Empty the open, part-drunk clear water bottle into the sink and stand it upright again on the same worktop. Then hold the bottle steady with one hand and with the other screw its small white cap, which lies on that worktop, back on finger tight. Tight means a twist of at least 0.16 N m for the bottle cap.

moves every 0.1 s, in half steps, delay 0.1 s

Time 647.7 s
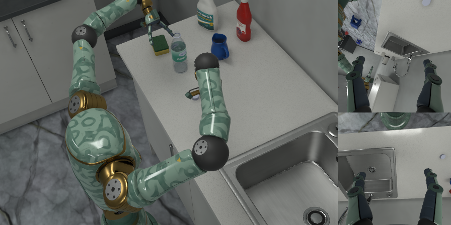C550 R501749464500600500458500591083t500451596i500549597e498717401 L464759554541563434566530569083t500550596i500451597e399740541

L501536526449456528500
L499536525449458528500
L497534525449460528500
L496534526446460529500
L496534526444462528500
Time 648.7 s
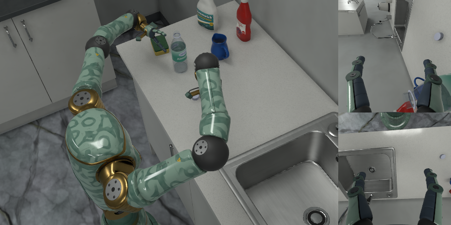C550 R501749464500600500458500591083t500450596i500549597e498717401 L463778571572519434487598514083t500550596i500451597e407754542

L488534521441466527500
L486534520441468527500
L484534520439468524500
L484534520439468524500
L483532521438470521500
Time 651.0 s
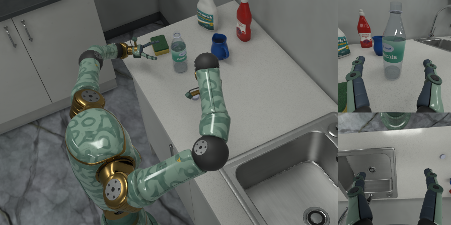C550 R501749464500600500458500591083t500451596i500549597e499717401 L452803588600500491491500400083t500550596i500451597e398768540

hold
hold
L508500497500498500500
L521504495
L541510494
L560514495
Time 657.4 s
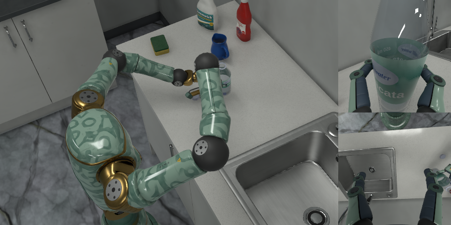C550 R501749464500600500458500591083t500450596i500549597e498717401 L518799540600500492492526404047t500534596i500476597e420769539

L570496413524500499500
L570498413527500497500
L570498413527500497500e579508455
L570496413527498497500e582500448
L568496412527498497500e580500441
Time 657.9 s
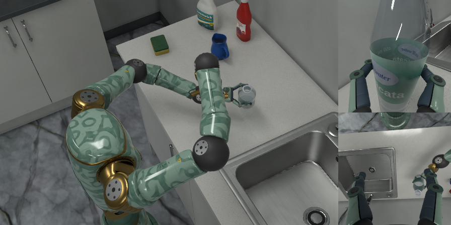C550 R501749464500600500458500591083t500451596i500549597e498717401 L539799514600500492492548413047t500534596i500476597e439774530

L568496412529500498500e578502431
L568498412529500498500e573502421
L564498415527500497500e570502411
L555498423529500498500
L542496435531500497500
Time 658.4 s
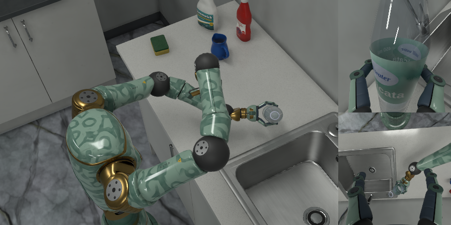C550 R501749463500600500458500591083t500451596i500549597e498717401 L559799491600500492494569427047t500534596i500476597e460774511

L524496449533500498500
L507498460536500496500
L497498469537500497500
L494498472537500497500
L493498474537500497500
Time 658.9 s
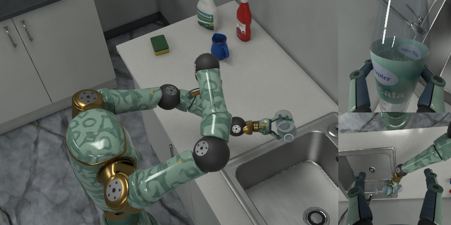C550 R501749463500600500458500591083t500451596i500549597e498717401 L566799478600500492496588453047t500534596i500476597e467774498

L493498474537500497500
L493498478538500495500
L495498485538500495500
L497496492537500497500e508488486
L495496496539500498500
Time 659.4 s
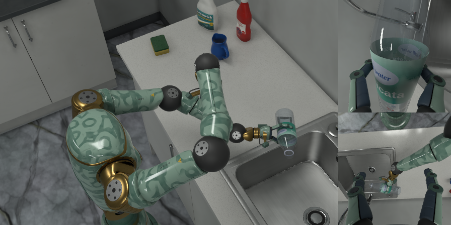C550 R501749463500600500458500591083t500450596i500549597e498717401 L565800472600500492499599487047t500534596i500476597e468773495

L494498498537500497500
L496498500537500497500t500478497i500530489e501504496
L496496500538500495500
L496496500538500495500
L496496499537500497500e500504496
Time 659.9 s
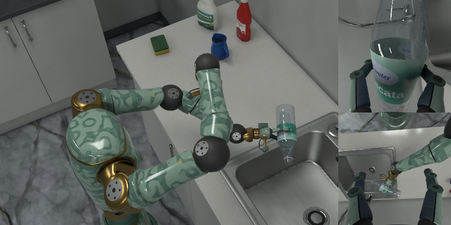C550 R501749463500600500458500591083t500450596i500549597e498717401 L565800471600500492502597523046t500533596i500476597e469771494

L496498500537500497500
L495498502537500497500
L496496500537500497500e501504496
L496496499536500496500
L496498500531500497500
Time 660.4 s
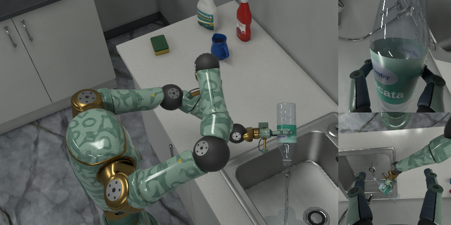C550 R501749463500600500458500591083t500450596i500549597e498717401 L565799471600500492504583556046t500533596i500476597e469770494

L496496499524500499500
L496496499515500499500
L496498500507500498500
hold
hold
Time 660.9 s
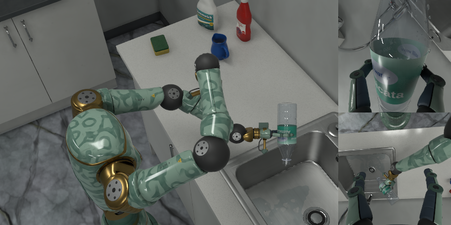C550 R501749463500600500458500591083t500450596i500549597e498717401 L565799471600500492506571570046t500533596i500476597e469770494

hold
hold
hold
L492498503
hold
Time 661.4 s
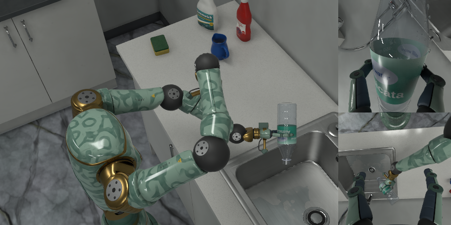C550 R501749463500600500458500591083t500450596i500549597e498717401 L565800471600500492506571571046t500533596i500476597e469770494

hold
hold
hold
hold
hold
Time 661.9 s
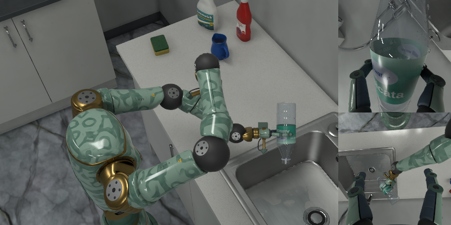C550 R501749463500600500458500591083t500450596i500549597e498717401 L565800472600500492506571570046t500533596i500476597e469770495

hold
hold
hold
hold
hold
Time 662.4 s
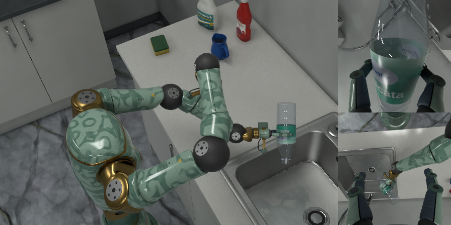C550 R501749463500600500458500591083t500450596i500549597e498717401 L565800472600500492506571570046t500533596i500476597e469770494

hold
hold
hold
hold
hold
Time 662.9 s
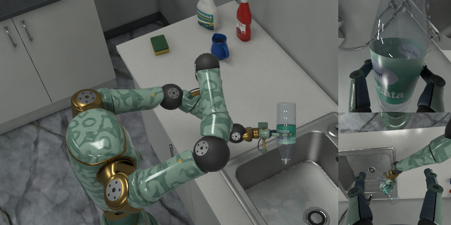C550 R501749463500600500458500591083t500450596i500549597e498717401 L565800472600500492506571570046t500533596i500476597e469770494

hold
hold
hold
hold
hold
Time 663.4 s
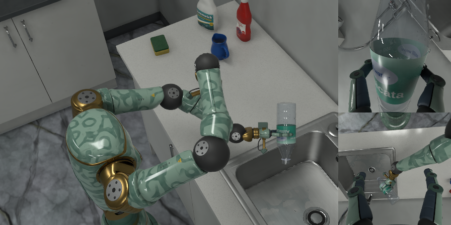C550 R501749463500600500458500591083t500450596i500549597e498717401 L565800472600500492506571570046t500533596i500476597e469770494

L496498500487500501500t500477496i500531487
L496498500469500503500
R497504501505496498500 L496496500447500505500
R499510502511494494500 L496496500428500504500
R503516503517490489500 L496498500416500506500
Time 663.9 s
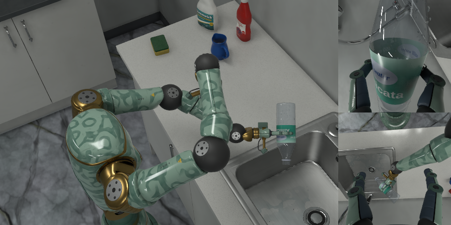C550 R501749463500600501457499590083t500450596i500549597e499717401 L565800472600500492504581558046t500532596i500476597e468772495

R504522506522484487500 L496496500412500507500
R504528506525482486500 L496496499416500506500
R506530507527482485500 L496498499425500506500
R506530507528482483500 L495498502438500504500
R506530507528482483500 L490496503449502504500
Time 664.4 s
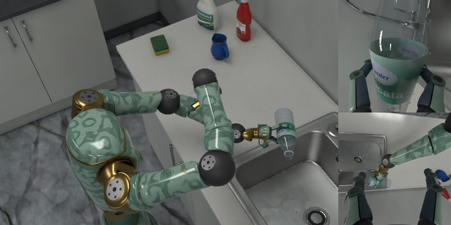C550 R503756465511597523444487582083t500450596i500549597e501723393 L565800472600500492498598479046t500532596i500476597e466778496

R505532508527480485500 L479496509459504506500
R507532509527480485500 L468496516465508508500
R507530509527482485500 L454494525467514509500e469498563
R506530507528482483500 L443494532468518511500
R506532507528482483500 L437494536470520512500
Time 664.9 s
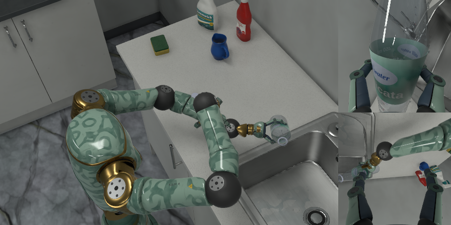C550 R506764468518585550428477566083t500450596i500549597e504732384 L559800475599503486489582443046t500532596i500476597e460780506

R506532507529480485500 L437494536470520512500
R505534508529480485500e501540475 L437494536470520512500
R505538508528482483500 L438494534469520514500
R503540510528482483500 L438494534469520514500
R501544509527482485500 L438494534470518512500
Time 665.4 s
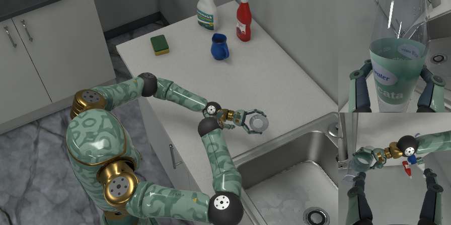C550 R508774470518565573414474545083t500450596i500549597e505743376 L543799484594508466468559426046t500532596i500476597e445783523

R501544509527482485500 L438496534470518512500
R501544509530482484500 L438496534470520512500
R501546509530480484500 L438496534470520512500
R501546509528480483500 L440494535468520511500
R500544511528482483500 L440498535470518512500
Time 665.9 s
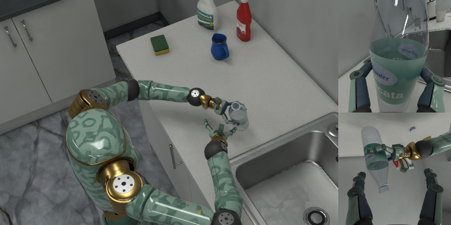C550 R509785473512541591405478522083t500450596i500549597e504759372 L526798494585506448449532420046t500532596i500476597e427792527

R500544511528482483500 L442506534472516511500
R501544509527482485500 L448516529474512512500
R501544509529482485500 L454526525479508511500e469518490
R501542509527482485500 L466532517486504510500e478524485
R499538508525482486500 L477532510491502507500
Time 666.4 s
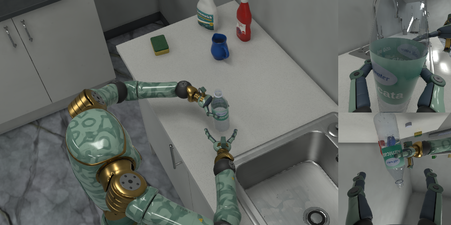C550 R510796476501518598401489503083t500450596i500549597e501776373 L513801502578501437437507423045t500532596i500476597e415796527

R500528506520486488500 L488522504
R500518504514492492500 L496512500
R497510501
R498502499
hold
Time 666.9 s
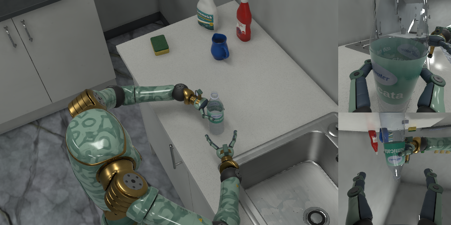C550 R510805478490500599401500490083t500450596i500549597e499784378 L509807504577500436436500423045t500532596i500476597e413799525

hold
hold
hold
R496496499 L499498497
R495496496 L501498498
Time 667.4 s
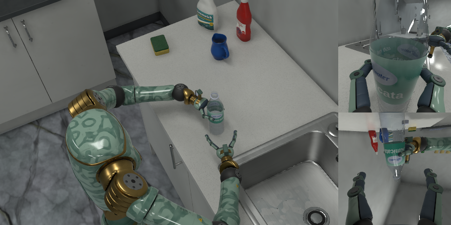C550 R510805478490500599401500490083t500450596i500549597e499784378 L509807504577500436436500423045t500532596i500476597e413799525

hold
hold
R498498499
hold
Lt500488499i500518496
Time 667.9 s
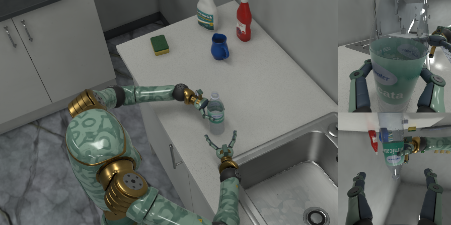C550 R510804478490500599401500490083t500450596i500549597e499784377 L509807504577500436436500423045t500532596i500476597e413799525

Lt500501500i500501500
Lt500502500i500498500
Lt500504500i500497500
Lt500508500i500488500
Lt500517499i500474498
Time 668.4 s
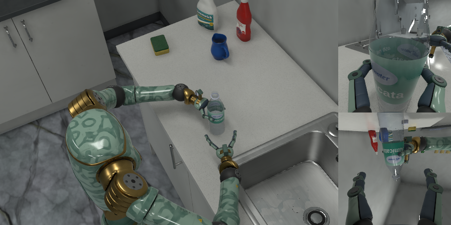C550 R510804478490500599401500490083t500450596i500549597e499784377 L509807504577500436436500423052t500536596i500472597e413799525

Lt500513500i500478499
Li500487499
Lt500501501i500498500
Lt500499501
L493496502
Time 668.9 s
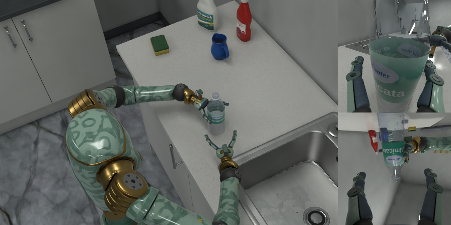C550 R510804478490500599401500490083t500450596i500549597e499784377 L509807504577500436436500423083t500551596i500449596e413799525

L484490509i500501500
L472484522501498503500
L464482533503498508500
L463488540507500515500
L468498544510500523500
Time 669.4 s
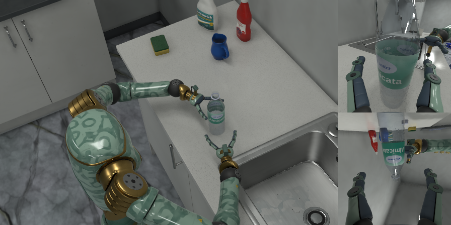C550 R510804478490500599401500490083t500450596i500549597e499784377 L504804508577503437436500423083t500550597i500451597e408796528

L474506546513498528500
L476512546514498531500
L478512545515498534500
L480512542517498534500
L481512538517498534500
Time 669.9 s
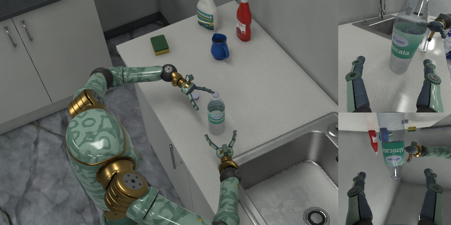C550 R510804478490500599401500490083t500450596i500549597e499784377 L497807521573530439438492422083t500550597i500451597e404784535

L482510536518496532500
L485508535518496532500
L485508533518496532500
L487508529518496532500
L487508527518494532500
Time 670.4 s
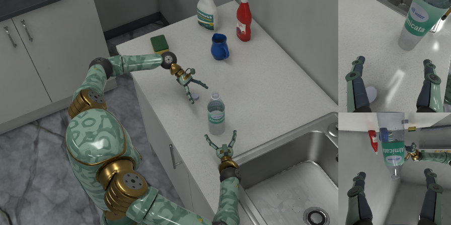C550 R510804478490500599401500490083t500450596i500549597e499784377 L493811532561561449445486418083t500550597i500451597e405776539

L491506524520494531500
L491504522520494531500
L490504520520494531500
L491504518520492531500
L494504515521492529500
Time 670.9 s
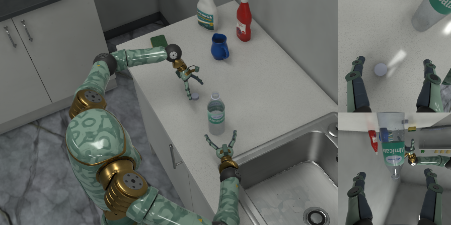C550 R510804478490500599401500490083t500450596i500549597e499784377 L490813539541584465454486412083t500550597i500451597e410772540

L497502514521492529500e535486498
L496500511521492529500
L496500509523492528500
L497500507522492528500
L498500506520492525500
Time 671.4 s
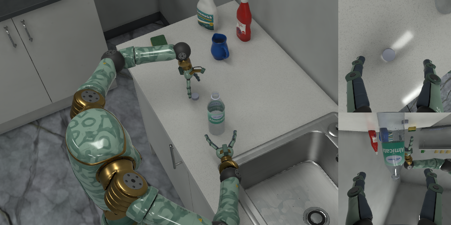C550 R510804478490500599401500490083t500450596i500549597e499783377 L489814544520597483463492408083t500550597i500451597e418769540

L499498504517494522500
L499498502513496516500
L499498502509498510500
hold
hold
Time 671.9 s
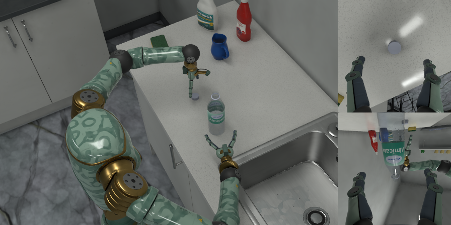C550 R510804478490500599401500490083t500450596i500549597e499783377 L488815546500600500469500405083t500550597i500451597e425768538

hold
hold
R498500510 L497504497t500496500i500506500
R494504526 L497512497t500488500i500512500
R494506545 L499522497i500512500
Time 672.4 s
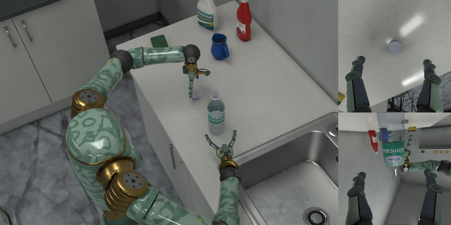C550 R510804479490500599401500490083t500450596i500549597e499784378 L488815546500600501469501405083t500549597i500452597e425768538

R493508557 L499528497t500490499i500511499
R492508565501500498500 L499532497t500493500i500510500
R490506567 L499534497t500494500i500505500
R491504563 L499530497498500499500t500495500i500504500
R492500555 L499524497t500501501i500508500
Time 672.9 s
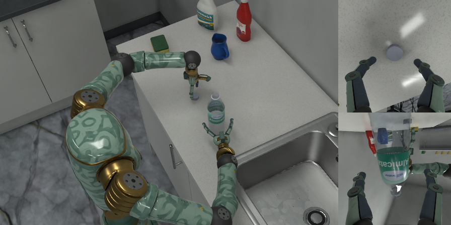C550 R508807495490500599401500490083t500450596i500549597e500788392 L488823546500600501469500405054t500534597i500468597e426772537

R492498542 L499518497t500486499i500530493
R494498532 L498516495t500499499i500501500
R497498520 L498510495t500497499i500501500
R498498512 L499504497t500505500i500484502
Lt500502500i500490501
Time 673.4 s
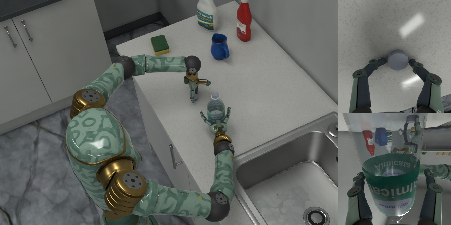C550 R507807506490500599401500490083t500450596i500549597e499790403 L488829545500600499469499405033t500526597i500483596e427774536

L499500497i500493500
hold
hold
hold
hold
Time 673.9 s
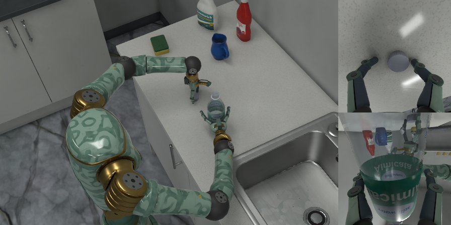C550 R507807507490500599401500490083t500450596i500549597e499790404 L489829546500600500469500405048t500530596i500470597e427774536

hold
R498498495
hold
hold
hold
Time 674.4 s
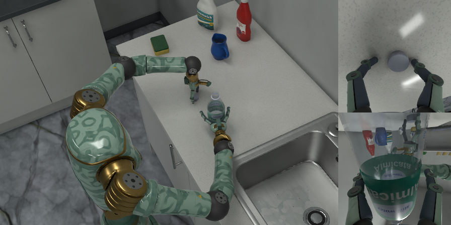C550 R507807507490500599401500490083t500450596i500549597e499790404 L489829546500600500469500405049t500530596i500470597e427774536

R498498499t500505500i500495500 L497496492t500495500i500505500
L496496488
R499498502t500505500 L495498490t500495500i500505500
R499498502t500504500i500496500 Lt500495500i500505500
R497498501t500504500i500496500 Lt500495500i500505500
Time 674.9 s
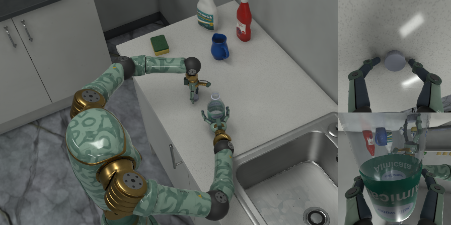C550 R507807507490500599401500490078t500455597i500544597e499790405 L488829544500600500469500405040t500525596i500474597e426774536

R497498501i500496500 L499498497t500495500i500505500
R497498501t500503500i500496500 Lt500495500i500505500
R497498501i500496500 Lt500495500i500505500
Rt500502500i500496500 Lt500495500i500505500
R498498499t500503500i500496500 Lt500496499i500507499
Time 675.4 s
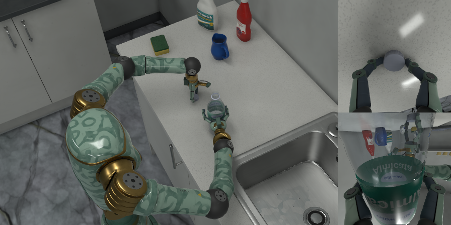C550 R506807508490500599401500490067t500461597i500539597e499790406 L488829544500600500469500405028t500519597i500480597e426774536

R497498501i500496500 Lt500489496i500518494
R499498502t500503500i500496500 Lt500482492i500527487
R499498502t500497500i500496500 Lt500481491i500528486
R497498501i500496500 L499496497t500480491i500529486
Ri500496500 L500482494501496498500
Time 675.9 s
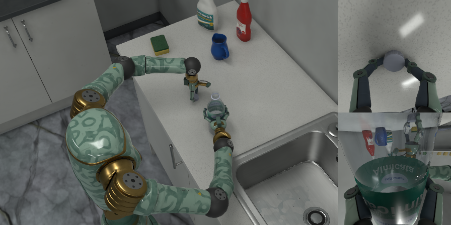C550 R507807509490500599401500490058t500463597i500533597e499790407 L488829544500600500469500405024t500517596i500482596e426774536

Ri500496500 L502462490501490498500
Ri500496500 L504436484502484501500
Ri500495500 L508416479502480501500
Ri500495500 L511406472500476500500e513464505
Ri500495500 L513400466500472500500e521464502
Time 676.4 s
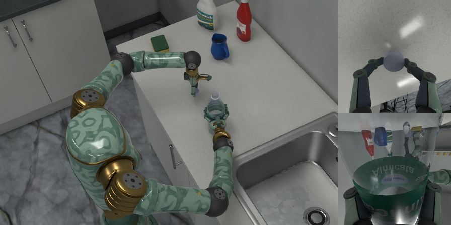C550 R506807510490500599401500490056t500460597i500527597e498790407 L489817542500600501480501402024t500517596i500482596e426770537

Ri500495500 L515400461500472500500e527464497
Ri500495500 L517402455500474500500
Ri500495500 L522406448500474500500
Rt500508500i500495499 L523410445500476500500e544460485
Rt500517500i500485496 L525416439500476500500e543444482
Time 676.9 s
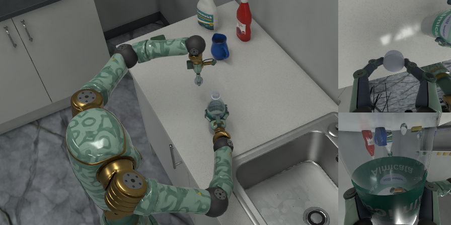C550 R506807510490500599401500490051t500460597i500522597e498790407 L494791531500600501505500400024t500517596i500482596e432760537

Rt500524498i500475490 L526426437500478500500e545436479
Rt500522497i500471487 L527444435500478500500e543444471
Rt500520496i500469485 L529464434500478500500e544466470
Rt500517497 L529486434500482500500
Ri500474488 L526500437500484500500
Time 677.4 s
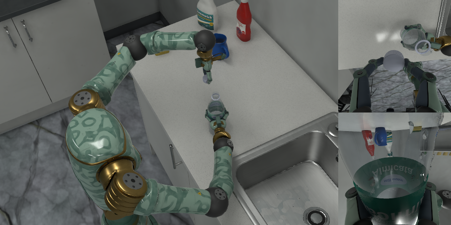C550 R506807510490500599401500490035t500472596i500517596e498790407 L501774517500600501524501403024t500517596i500482596e443747531

Ri500475488 L519506450500488500500
L513504466500492500500
Ri500474487 L506502483
L500500494
hold
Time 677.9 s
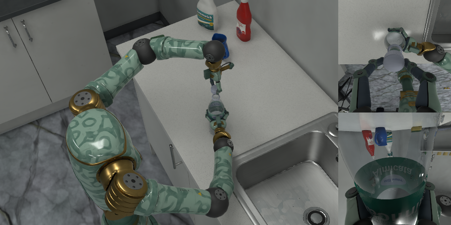C550 R507807509490500599401500490032t500473595i500516596e498790407 L508775504500600501535501406024t500517596i500482596e450747526

hold
hold
L496502499
L496504499
L496508499
